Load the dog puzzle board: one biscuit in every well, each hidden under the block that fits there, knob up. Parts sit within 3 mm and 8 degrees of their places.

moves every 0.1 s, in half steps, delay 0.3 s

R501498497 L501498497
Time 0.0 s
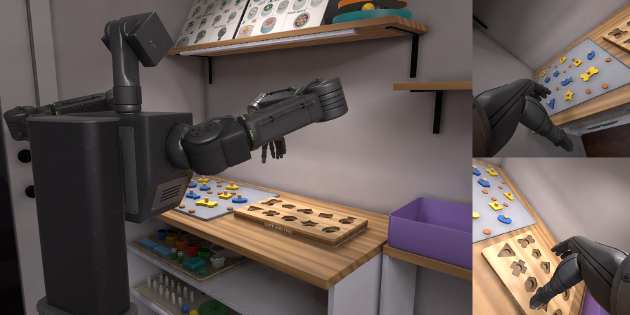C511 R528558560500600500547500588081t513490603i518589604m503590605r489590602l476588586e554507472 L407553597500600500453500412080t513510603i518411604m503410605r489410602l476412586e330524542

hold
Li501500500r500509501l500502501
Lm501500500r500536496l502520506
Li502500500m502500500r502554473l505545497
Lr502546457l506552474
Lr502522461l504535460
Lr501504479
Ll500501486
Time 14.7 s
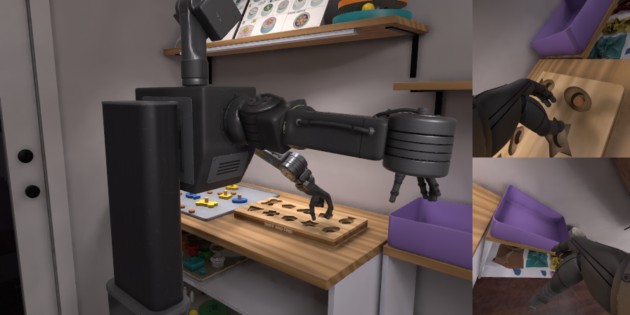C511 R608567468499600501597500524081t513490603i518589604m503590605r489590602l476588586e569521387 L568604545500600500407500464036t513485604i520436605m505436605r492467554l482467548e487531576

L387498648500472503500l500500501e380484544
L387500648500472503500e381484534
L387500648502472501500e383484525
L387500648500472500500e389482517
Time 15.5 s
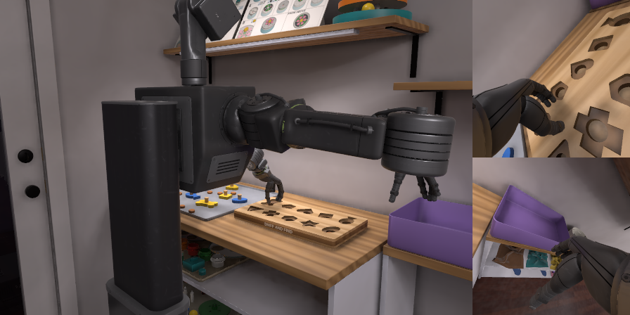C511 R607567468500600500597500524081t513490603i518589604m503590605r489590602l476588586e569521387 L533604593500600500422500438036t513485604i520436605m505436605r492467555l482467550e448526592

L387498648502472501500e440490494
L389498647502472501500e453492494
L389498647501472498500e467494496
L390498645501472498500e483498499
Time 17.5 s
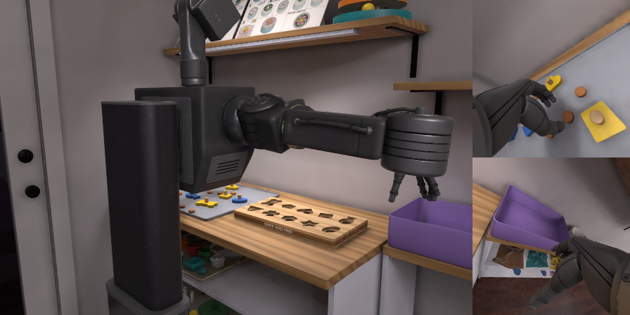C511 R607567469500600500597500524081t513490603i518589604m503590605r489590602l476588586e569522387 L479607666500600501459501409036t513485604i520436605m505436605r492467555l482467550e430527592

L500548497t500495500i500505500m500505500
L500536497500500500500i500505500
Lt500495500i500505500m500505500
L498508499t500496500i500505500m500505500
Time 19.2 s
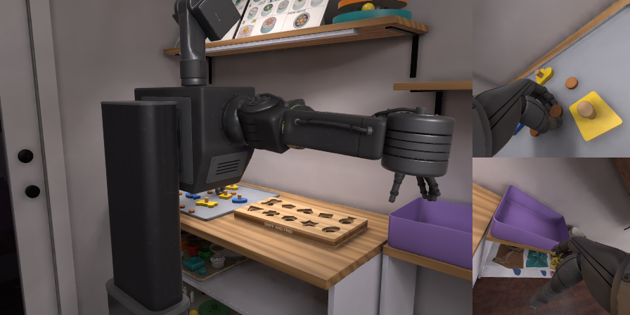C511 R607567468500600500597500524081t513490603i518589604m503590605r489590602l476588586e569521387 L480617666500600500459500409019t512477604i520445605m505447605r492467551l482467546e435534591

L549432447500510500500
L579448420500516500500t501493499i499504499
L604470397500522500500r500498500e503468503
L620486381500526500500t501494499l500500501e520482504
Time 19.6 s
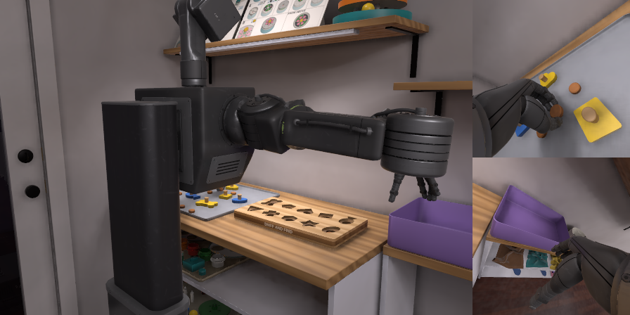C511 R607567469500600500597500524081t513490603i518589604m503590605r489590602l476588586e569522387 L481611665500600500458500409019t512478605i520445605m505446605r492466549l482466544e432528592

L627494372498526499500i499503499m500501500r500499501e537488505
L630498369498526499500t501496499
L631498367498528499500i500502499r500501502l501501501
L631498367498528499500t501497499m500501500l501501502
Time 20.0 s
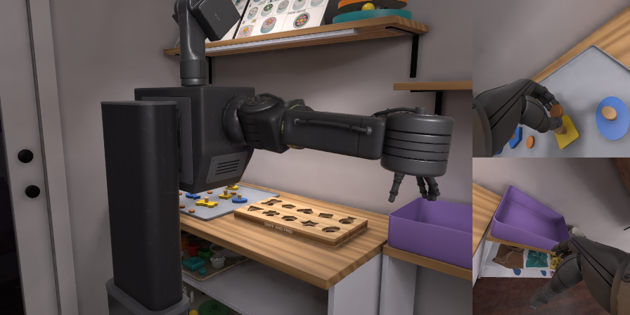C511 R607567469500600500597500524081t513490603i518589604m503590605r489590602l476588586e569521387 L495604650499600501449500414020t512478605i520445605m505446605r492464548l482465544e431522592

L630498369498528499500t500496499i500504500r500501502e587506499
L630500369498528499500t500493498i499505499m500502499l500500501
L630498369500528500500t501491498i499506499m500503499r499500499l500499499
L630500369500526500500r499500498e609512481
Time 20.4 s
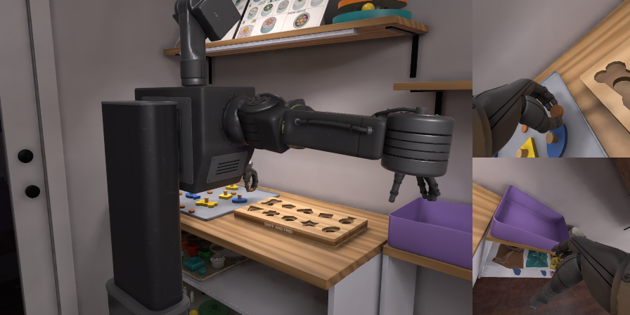C511 R607567468500600500597500524081t513490603i518589604m503590605r489590602l476588586e569521387 L517604629500600500436500423020t513478605i520444605m505446605r492465550l482466545e439522593

L630498369500526500500t501493499l500500498e613512474
L630498369498526499500i499505499r500499498l500500499e617512465
L630498369498528499500t501494499i499504499m500502499e618514455
L629498370498528499500t501494499m500501499r500499500e618514445
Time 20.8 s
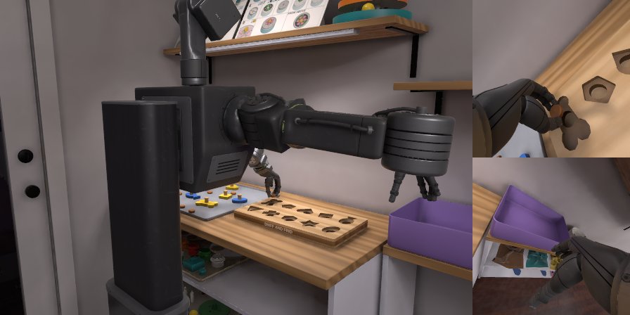C511 R607567468500600500597500524081t513490603i518589604m503590605r489590602l476588586e569521387 L539604608499600500425500434019t512478604i520445606m505446605r491465550l482466545e455524592

L629498370501528498500t501496499i500503499r500500501e620518433
L629498370501528498500t501497499i500502499m501500500r500501502l501500501e623520420
L626498373501526498500r500501502l501501502e613524411
L618498380498524499500t501494499i499504499m500501500e606524404
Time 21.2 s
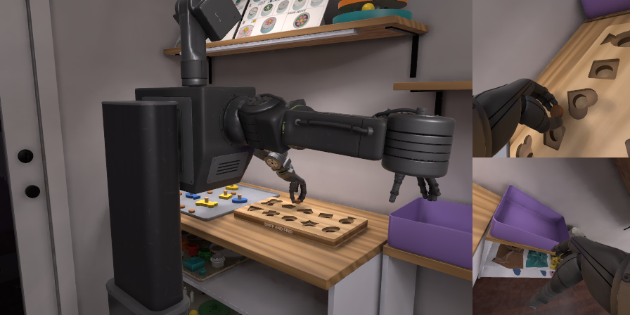C511 R608567468500600500597500524081t513490603i518589604m503590605r489590602l476588586e569522387 L560604587499600500416499446020t512478605i520445606m505446605r491465548l482466544e474526585

L605498392500522497500t501491498i499506499m500503499e586532405
L589498408500518497500t501488497i499507498m499505498r500499498l500499499e570542410
L565508434500514497500l500500498e547552425
L536522463t501490498m500504499e525556445
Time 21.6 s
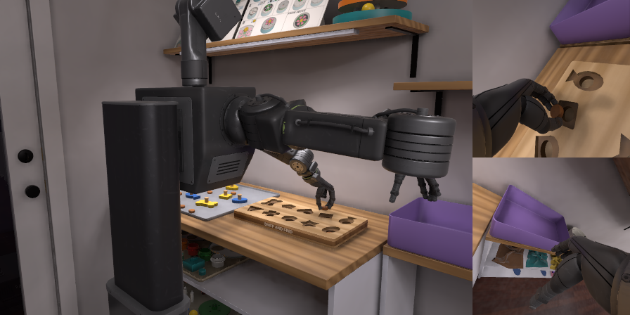C511 R608567468500600500597500524081t513490603i518589604m503590605r489590602l476588586e569522387 L581604566499600500409499459020t512478604i520444605m506446605r492466551l482466546e493529572

L513530487m500503499r500499498l500499498e508550465
L501528498t501491498l500499499e499540479
L496520502t501494499i499504500m500501500e497528487
L496512502e500522490
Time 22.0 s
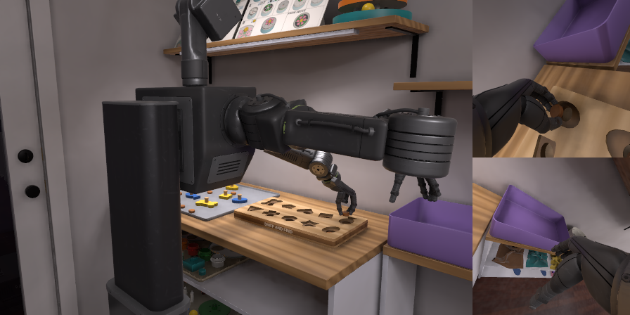C511 R608567468500600500597500524081t513490603i518589604m503590605r489590602l476588586e569521387 L594605554499600500405499467019t512477604i520445605m505447605r492465549l482466544e502536559

L496506502t501495499i499504499r500501501l500500501e501516493
Lt501496499i500504499r500501502l500501502
hold
Lt501496499i500503499m500501499r500501502l501501502
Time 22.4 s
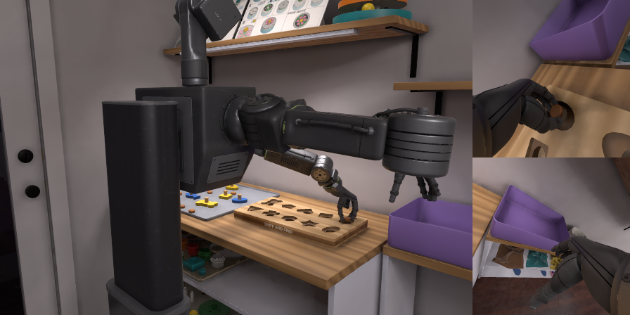C511 R607567468500600500597500524081t513490603i518589604m503590605r489590602l476588586e569521387 L595609553500600500405500468020t512478605i520444606m505446605r492464548l482465543e502541557

L497498500t501497499r500501502
Ll501500502
Lt501495499i499504499m500501500l500500501
L496498502t501492499i499505499m500502500
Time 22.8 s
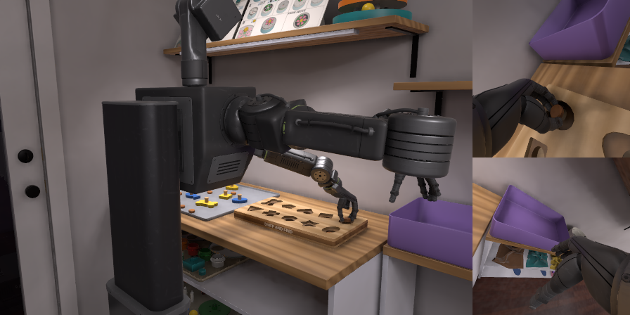C511 R607567468500600500597500524081t513490603i518589604m503590605r489590602l476588586e569522387 L595610553500600500405500468020t512478604i521445606m505446605r492465550l482466545e501542556

L496498505t501493499i499504499r500499499l500500499
Lt500498500i500501500m500501500r500500499
Lt500501500i500499500m500499500r500501500l501500500
Lt500502500i500499500m500498500r500500501
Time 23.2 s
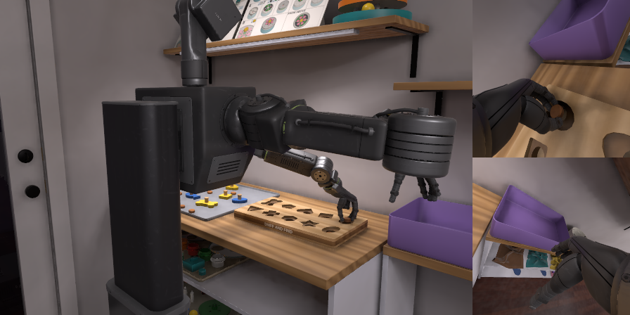C511 R607567468500600500597500524081t513490603i518589604m503590605r489590602l476588586e569522387 L595610553500600500405500468020t513478604i520445605m505447605r492466551l482467547e501542556

Lt500503500i500498500m500497500l500500501
Lt500503500i500498500
Li500497500m500497500
Lt500500499m500497500r500500501l500500501
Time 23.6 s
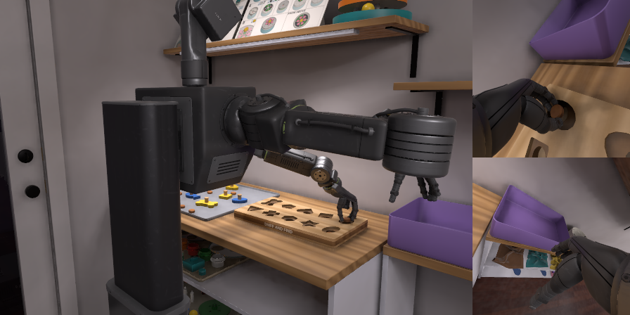C511 R607567468500600500597500524081t513490603i518589604m503590605r489590602l476588586e569522387 L595610554500600500405500468022t512480605i520444606m505446605r492466551l482467546e501542556

Lt500499500r500500502
Lm500498500l500501502
L497496500r500500502e499508494
L497486500l500500501e498506499
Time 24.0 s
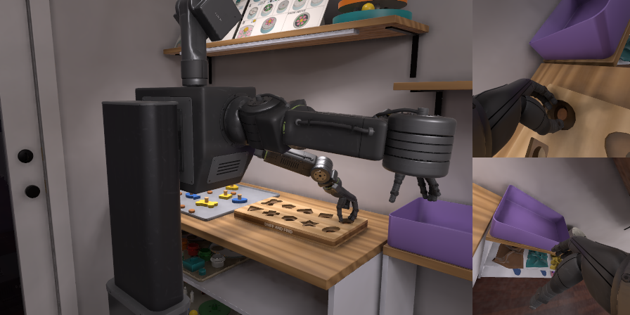C511 R607567468500600500597500524081t513490603i518589604m503590605r489590602l476588586e569522387 L595610554500600500405500468028t512482605i520441606m505442605r492466552l482467547e501542556

L494476498502502501500r500500501l501500501e496502505
L486468486512506505500r500500501e494496511
L472466471525514508500t500497500i500504500m500503500e489498517
L451476449541524510500t500494500i500506500m500505500e480514517
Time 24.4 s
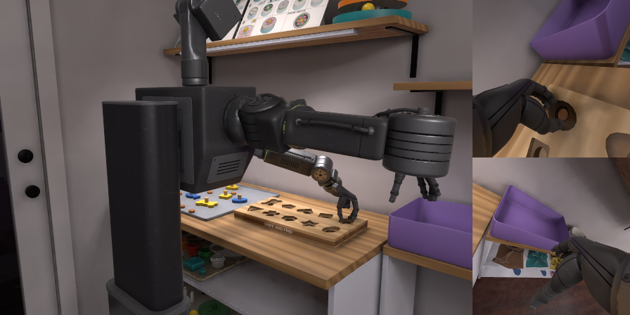C511 R608567468500600500597500524081t513490603i518589604m503590605r489590602l476588586e569521387 L595609554500600500405500467028t513481605i520440606m505440605r492466554l482467549e501543556

L436486434551532511500i500506500m500505500e480522515
L426494423552536509500t500495500i499507500m500505500
L425496425547538506500t500495500i499506500m500505500
L431498433533534504500t500495500i500506500m500505500
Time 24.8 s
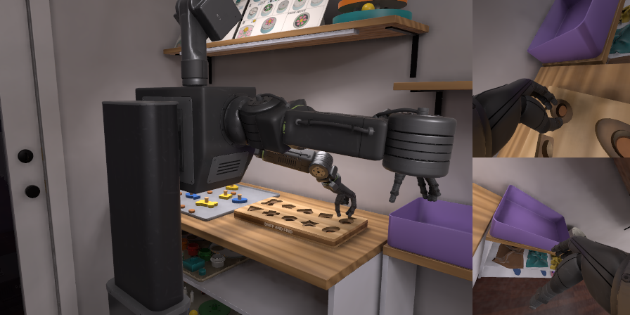C511 R608567468499600500597500524081t513490603i518589604m503590605r489590602l476588586e569521387 L590605550496599515403500476021t513477605i520444606m505444605r492466555l483467550e499543559

L439500445519530503500t500495500i500507500m500505500
L455504460507522504500t500495500i500507500m500505500
L469506474502514501500t500495500i500506499m500505500
L483506486t500495500m500505500
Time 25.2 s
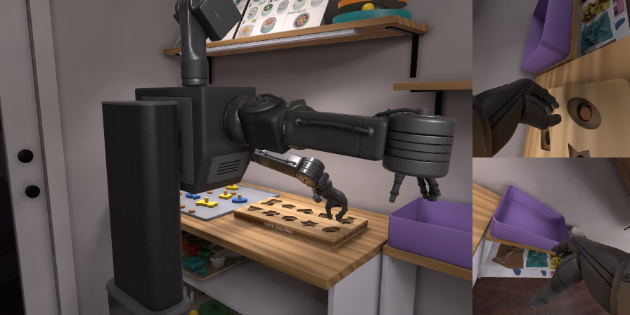C511 R607567468500600500597500524081t513490603i518589604m503590605r489590602l476588586e569522387 L579604539499592539400501496009t513472605i520451606m505449605r492466555l483467550e496545562

Lt500495500m500505500
L495500496500502500500t500495498i499503499m500502499
Lt501491496i498505498m500504497r500500498l500500499
Lt501487495i498507498m500505497l500500498
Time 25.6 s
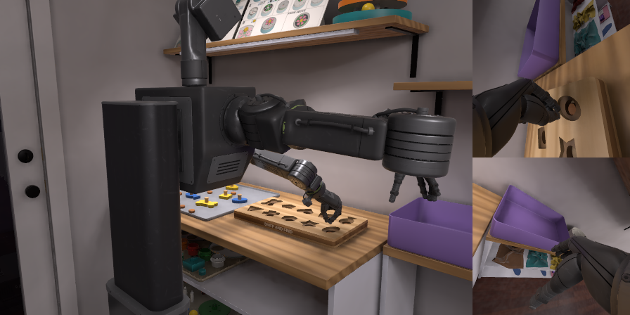C511 R607567468500600500597500524081t513490603i518589604m503590605r489590602l476588586e569521387 L575605534502591541400500504000t513467605i520458605m505455606r492466555l483467550e493546564

Lt501496499i499502500m500502500r500500498
L497508500m500501500r500500498l500500498
L497524500r500500498l500500498
L497536500i500502499r500500498l500499499
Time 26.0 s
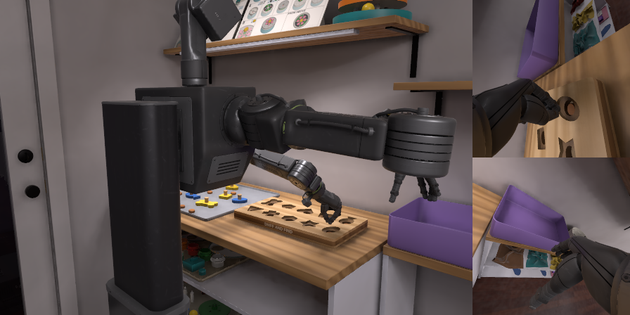C511 R607567468500600500597500524081t513490603i518589604m503590605r489590602l476588586e569522387 L575605534502591541400500505000t512463604i520458605m506457604r492466553l482467548e493546564

L497536500l500499499
L497530500
L496520499500500500500e504504493
L498512499
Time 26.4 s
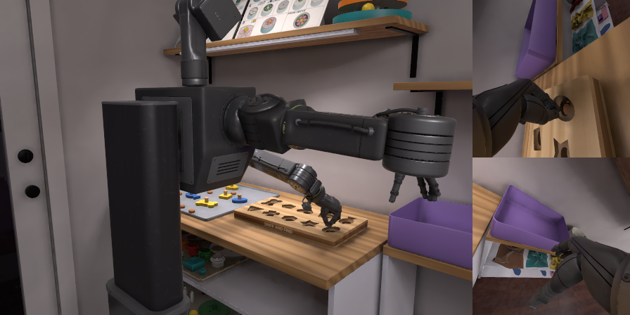C511 R607567468500600500597500524081t513490603i518589604m503590605r489590602l476588586e569522387 L575609534502591541400500505000t512465604i520459605m505457605r492466551l482467546e493548564

Lt500496498
L501500498
L503498497
Li500499500
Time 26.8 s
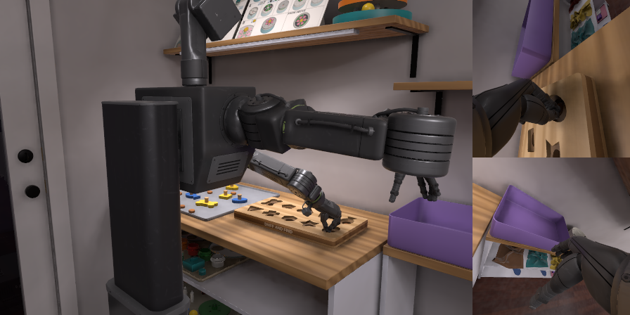C511 R607567468500600500597500524081t513490603i518589604m503590605r489590602l476588586e569521387 L575612534502591541400500505000t512465605i520460605m505457605r492466551l482466546e493550562

hold
hold
hold
L497482500t501498499i501497501m500499500
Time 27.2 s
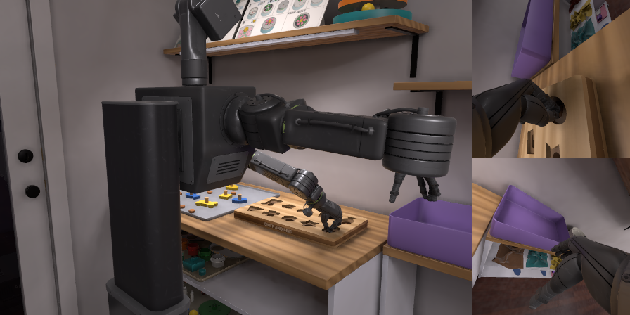C511 R607567468500600500597500524081t513490603i518589604m503590605r489590602l476588586e569521387 L576612534502591541400500505000t512466604i519460605m505457605r492466551l482466546e494549562

L495464503t500507500i502489502m500491501r500500502l500500501
L482452524t500517501i502479502m500486501r499500503l500501502
L464452553t500519500i501480501m500484500l501502503
L440466588497502500500i500484499m500486500r500500502l500501502e435470578
L420482615494504501500i499491498r500500502e406470591
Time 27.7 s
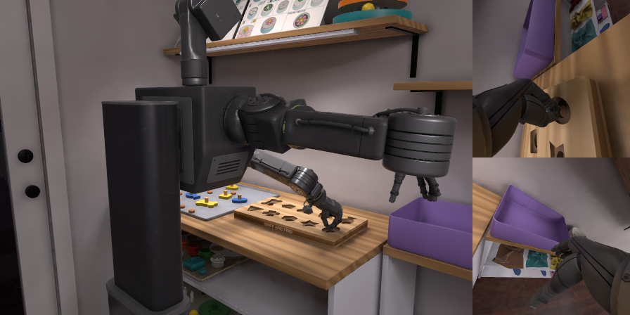C511 R608567468500600500597500524081t513490603i518589604m503590605r489590602l476588586e569521387 L575609534502591541400500505001t512468604i520456606m506453605r492466552l482466546e494549562

L401492631489504501500t501502500i499496499l500499501e378470597
L386496637483506502500e358468593
L376498634477508502500e346462582
L369498630475510502500e339452569
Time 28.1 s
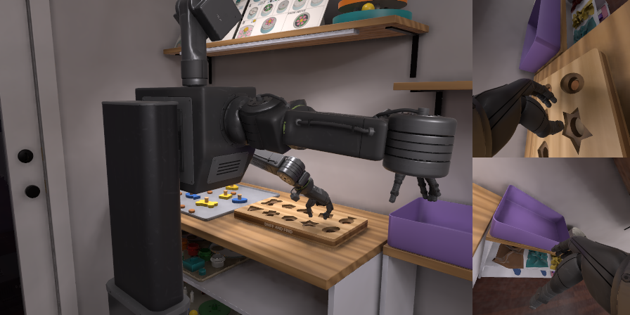C511 R608567468500600501597500524081t513490603i518589604m503590605r489590602l476588586e569522387 L566604548503592539400500506035t512485604i520437606m506437605r492466555l482468549e485544573

L361498624471510504500
L355496619471510504500
L347498609469512506500
L343498601471514504500
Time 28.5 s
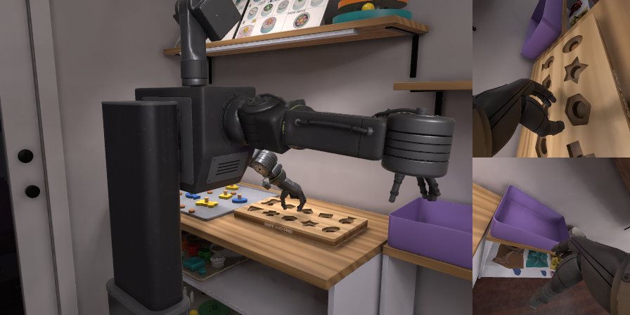C511 R607567468500600501597500524081t513490603i518589604m503590605r489590602l476588586e569522387 L547604569503596528401500511036t513485604i520436606m506437605r491466555l482467550e460538588

L338498592473516504500
L337496583476516504500
L333496572482518503500
L328498560485520503500
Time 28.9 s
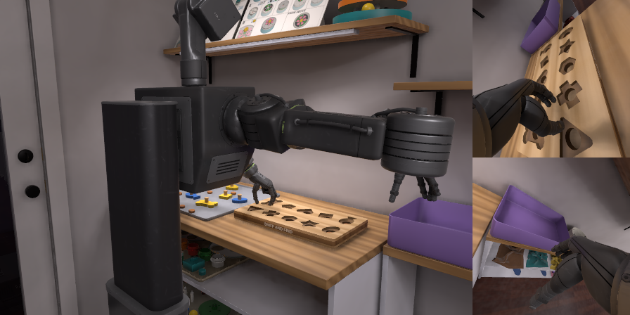C511 R607567468500600500597500524081t513490603i518589604m503590605r489590602l476588586e569522387 L522604586501599512402499519036t513485604i520436606m506437605r491466555l482467550e435528592

L323500548490522502500
L322500536494524501500
L328498526497524500500
L339498515499524502500
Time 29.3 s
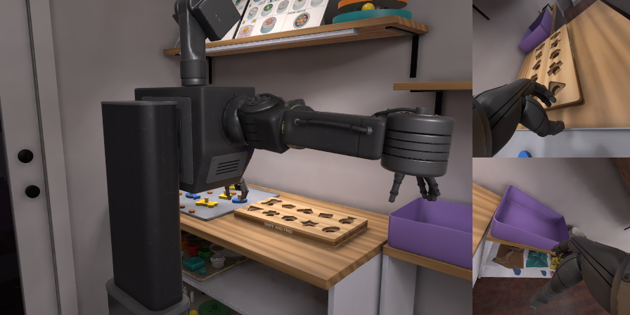C511 R607567468500600500597500524081t513490603i518589604m503590605r489590602l476588586e569522387 L495604598500600502404500528036t513485604i520436606m506437605r491466555l482467550e414525588

L358500505499524502500
L383502499499520502500
L417510496499516502500
L450518498
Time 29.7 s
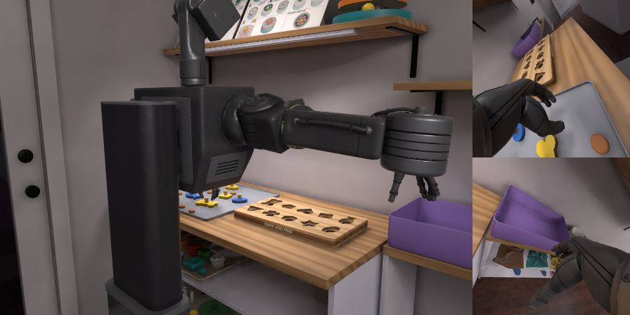C511 R607567469500600500597500524081t513490603i518589604m503590605r489590602l476588586e569521387 L468604602501600500408500540036t513485604i520436606m506437605r491466555l482467550e396523579

L476516498
L490510500
hold
hold
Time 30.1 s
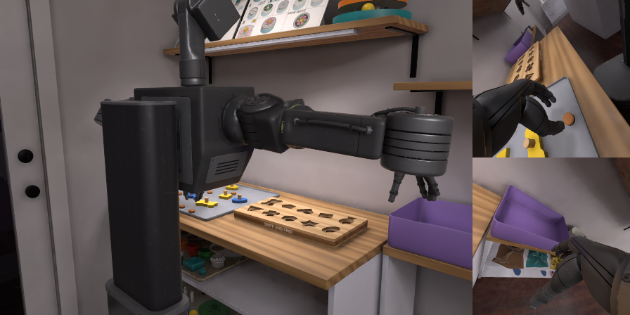C511 R607567469500600500597500524081t513490603i518589604m503590605r489590602l476588586e569521388 L455606602500600500412500547036t513485604i520436606m506437605r491466555l482467550e390521574

hold
hold
L500500497
L501500496
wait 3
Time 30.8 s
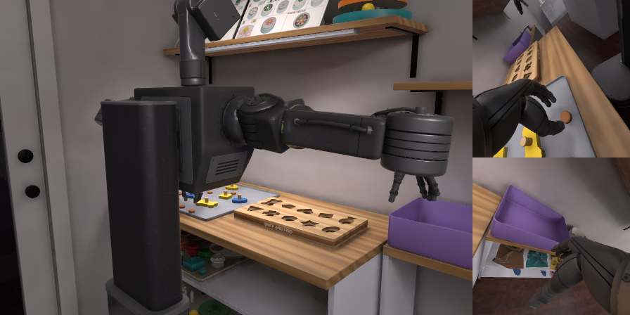C511 R607567469500600500597500524081t513490603i518589604m503590605r489590602l476588586e569521388 L454607602500600500412500548036t513485604i520436606m506436605r491466555l482467550e390521574

L498516499
L500532500
L500546500
L500550500t500497500i500503500m500503500
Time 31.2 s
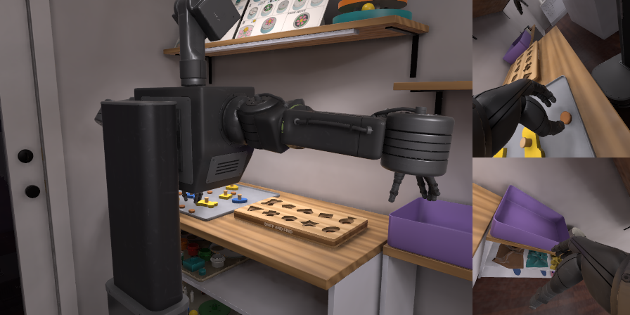C511 R607567469500600500597500524081t513490603i518589604m503590605r489590602l476588586e569521388 L454607601500600500412500548036t513485604i520436606m506436605r491466555l482467550e390521574

L498544499t500494500i500506500m500505500
L498532499m500505500
L498518499t500496500i500506500m500505500
Lt500496500i500504500m500505500
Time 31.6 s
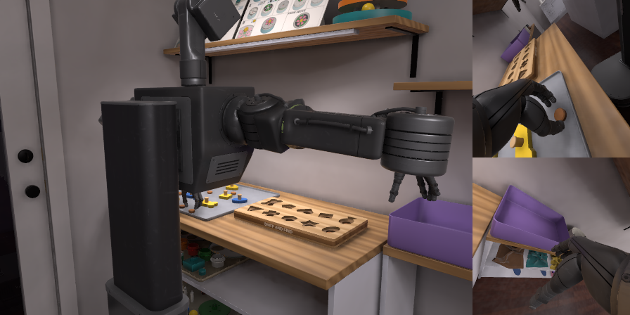C511 R607567469500600500597500524081t513490603i518589604m503590605r489590602l476588586e569521388 L454614602500600499412500548033t513484604i520438606m506438605r491466555l482467550e393523577

L500502497t500501500i500501500m500501500
Lt500496499i500503499m500502499
Lt501491498i499505498m500504498r500500497l500500498
Lt501488497m500505498l501500498
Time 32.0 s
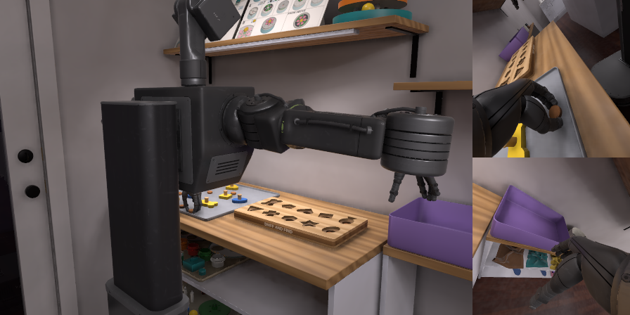C511 R607567469500600500597500524081t513490603i518589604m503590605r489590602l476588586e569521388 L454617602500600500412500548022t513479604i520444606m506443606r491466555l482467550e395525578

hold
Li499505499r500500498l501500498
L498488499m499505499r500500498
L498472499r500500498l500500498
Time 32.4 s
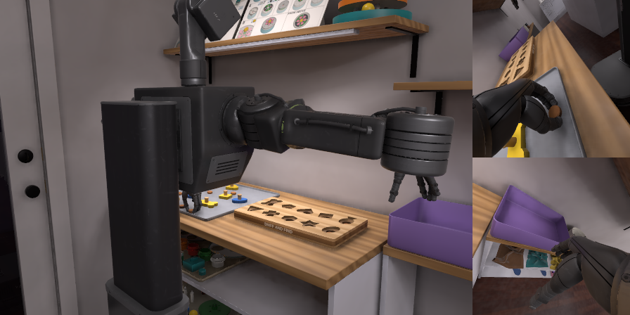C511 R607567469500600500597500524081t513490603i518589604m503590605r489590602l476588586e569521388 L454617602500600500412500548020t513477604i520445605m506444605r492466553l482467548e395525578

L511450493r500500498l500500498
L531430482
L566432464r500500498l500499498
L602448447
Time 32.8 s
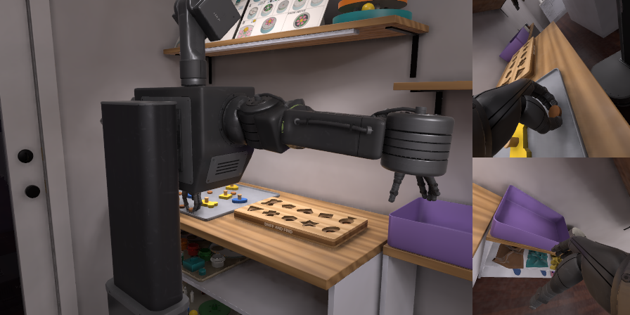C511 R607567469500600500597500524081t513490603i518589604m503590605r489590602l476588586e569521388 L454615602500600500412500548019t513477604i519445605m505444605r492466551l482467546e394524577

L633470431e546508536
L655486420501502498500t500490498i500505499r500499498l500499499e577514551
L665492414e598516558
L668496411e619518560
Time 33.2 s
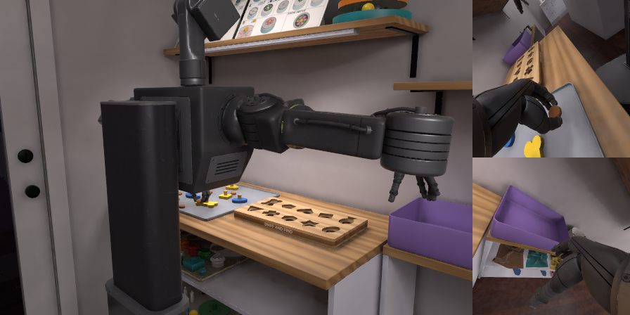C511 R607567468500600500597500524081t513490603i518589604m503590605r489590602l476588586e569521388 L466605596499600500412499548019t513477604i519445605m505445605r492466549l482466544e393522576

L669496409e637516557
L669498409500502497500e651514550
L669498409t500491498r500499499e665512539
L669498409i499504499e674510525
